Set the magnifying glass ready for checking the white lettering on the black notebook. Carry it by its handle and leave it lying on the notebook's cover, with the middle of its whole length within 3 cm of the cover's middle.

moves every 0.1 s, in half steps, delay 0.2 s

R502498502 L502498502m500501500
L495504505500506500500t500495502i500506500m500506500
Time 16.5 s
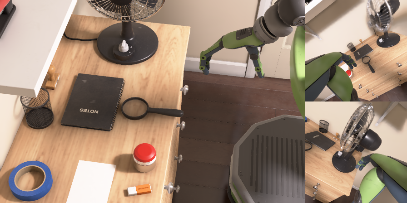C549 R538744581500600500401500515118t515472641i523610644m506610644e638663635 L552732479500600500599500485118t515527641i523390644m506390644e671668483

L484512510500516500500t500489502i500512500m500512500
L468524515498528500500t500489502i500512500m500512500
L455534520498538498500t500491503i500512500m500512500
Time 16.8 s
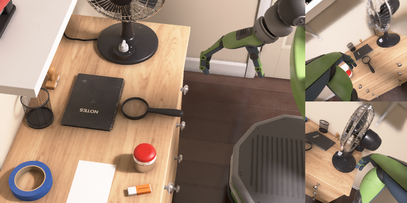C549 R538744581500600500401500515118t515472641i523610644m506610644e638663635 L552732479500600500599500485118t515527641i523391644m506391644e671668483

L446542524498544498500t500490500i500512500m500512500
L442546527498548498500i500512500m500512500
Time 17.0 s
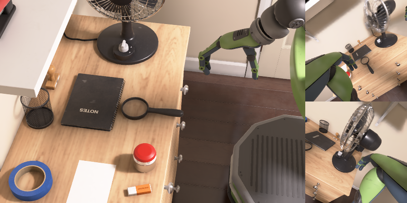C549 R538743581500600500401500515118t515472641i523610644m506610644e638663635 L550733480500600500598500478102t515518643i523401644m506400644e668668481

L442548527498550500500i500512500m500512500
L442546527498550500500t500495500i500512500m500512500
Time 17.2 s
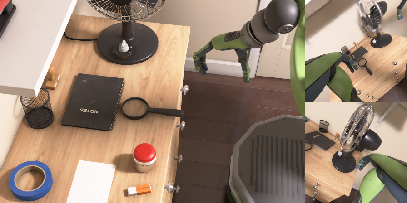C549 R538743581500600500401500515118t515472641i523610644m506610644e638663635 L545738482501600499593499464086t515511645i523410644m506410644e658667476

L442546527498550500500t500493499i500505500m500505500
L444548526498550498500t500491499i500505500m500505500
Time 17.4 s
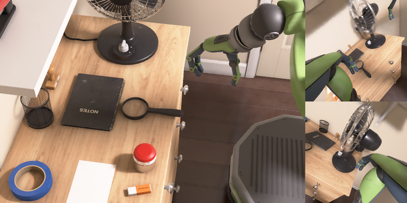C549 R538744581500600500401500515118t515472641i523610644m506610644e638663635 L540742484501600498587498451079t515511646i523417644m506417644e651667474

L446550526498550498500t500493501m500503500
L446550526498550498500t500491501
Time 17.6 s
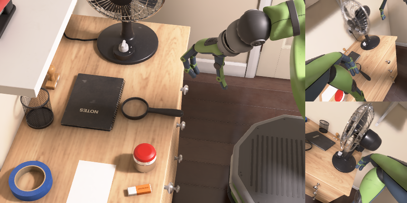C549 R538744581500600500401500515118t515472641i523610644m506610644e638663635 L535746486501600498579498439068t515505645i523421644m506421644e642667474

L446550526498550500500t500495501i500504499m500502499
L446552526498550500500t500486503i499510498m500505499
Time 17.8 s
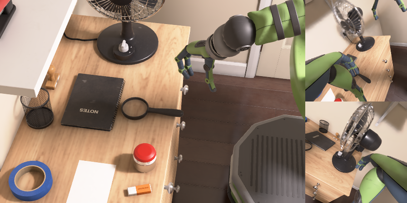C549 R538744581500600500401500515118t515472641i523610644m506610644e638663635 L530750488501600497570497429062t515501645i523423644m506424644e633667475

L448554525498550500500t500498500i500499500m501500500
L450556523498550498500t500493501i500502500m500501500
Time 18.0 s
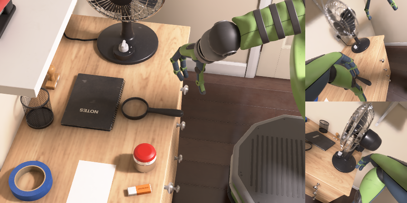C549 R538744581500600500401500515118t515472641i523610644m506610644e638663635 L526754490501600496559496419056t515496646i523426643m506425643e625668476

L452556523498550498500t500504499i501494501m500497501
L454558522500550498500
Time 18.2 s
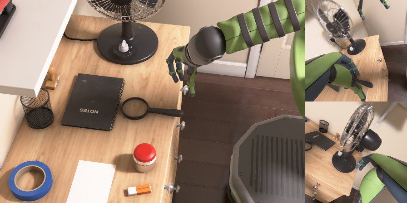C549 R538744581500600500401500515118t515472641i523610644m506610644e638663635 L521759491501600495547496412050t515492647i523428643m506426643e616670478

L456560522500550498500
L459562521498550498500i500499500
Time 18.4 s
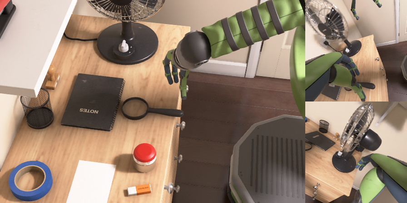C549 R538744581500600500401500515118t515472641i523610644m506610644e638663635 L517763493501600495534495406051t515492647i523426643m506425644e607672479

L463566518498550498500
L469568517498550500500
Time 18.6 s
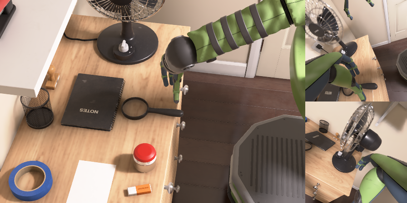C549 R538744581500600500401500515118t515472641i523610644m506610644e638663635 L513768495501600495520495402055t515494646i523424644m506424644e599676480

L476564513498544500500
L486556509498538500500
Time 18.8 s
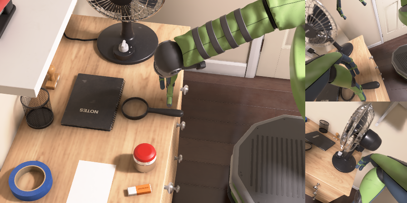C549 R538744581500600500401500515118t515472641i523610644m506610644e638663635 L510774496500600494506494400055t515494646i523424644m506424644e592680481

L495540505498526500500
hold
